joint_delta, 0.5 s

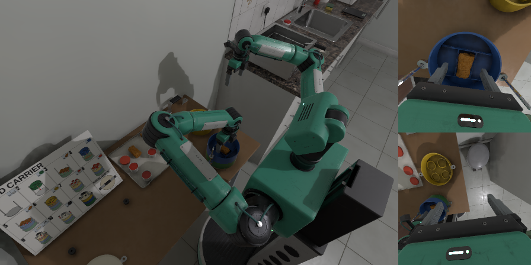R joints 114 61 -92 107 -73 104 -132, 525 -339 310, 0 0 -100, 0 -100 0, 110. L joints 107 0 -108 112 -80 68 -75, 376 -105 103, 0 0 -100, -4 -100 0, 80. Torso joints 576. Base. Camera 93 538 1034, 36 -52 -78, -76 -65 8

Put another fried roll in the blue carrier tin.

R500499500499500500500500 L555594549487582568516500 B500500500
